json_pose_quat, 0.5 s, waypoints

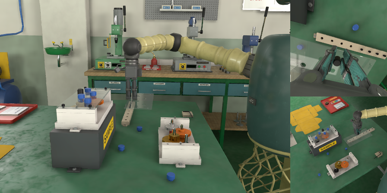R 719 -185 970, 0 -1 -100, -14 -99 1, 21. Base. Camera 761 1029 1271, -9 -97 -25, -100 8 2
{"arm": {"position": [0.719, -0.185, 0.970], "rotation": [0.003, 0.997, -0.071, 0.001], "gripper": 0.021}, "base": [0.000, 0.000, 0.000]}

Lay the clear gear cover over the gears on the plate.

{"arm": {"position": [0.646, 0.004, 0.972], "rotation": [0.002, 0.998, -0.064, 0.000], "gripper": 0.000}}
